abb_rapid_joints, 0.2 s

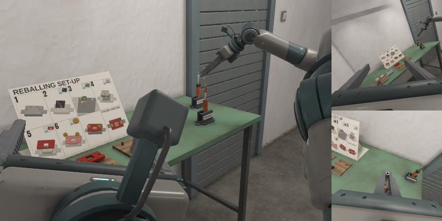R joints 18 73 2 116 -115 71 24, 619 -532 1046, 74 3 -67, 4 -100 0, 12. L joints -24 41 79 133 124 -72 138, 338 445 1172, 78 -62 -7, -61 -73 -31, 128. Torso joints 674. Base. Camera 86 655 1316, 50 -80 -33, -85 -53 -2
T_ROB_R: MoveAbsJ [17.9,73.3,1.6,116.0,-115.4,70.7,24.0], vmax, fine, tool0;
T_ROB_R: g_MoveTo 11.7;
T_ROB_L: MoveAbsJ [-23.7,41.3,78.6,133.3,124.4,-72.4,137.7], vmax, fine, tool0;
T_ROB_L: g_MoveTo 128.0;
Set_torso [673.5];
Set_base [0.0,0.0,0.0];

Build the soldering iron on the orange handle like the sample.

T_ROB_R: MoveAbsJ [12.4,72.9,4.5,116.1,-117.1,68.4,23.9], vmax, fine, tool0;
T_ROB_R: g_MoveTo 0.1;
T_ROB_L: MoveAbsJ [-23.8,41.4,78.5,133.3,124.4,-72.4,137.7], vmax, fine, tool0;
Set_base [0.1,0.0,0.0];
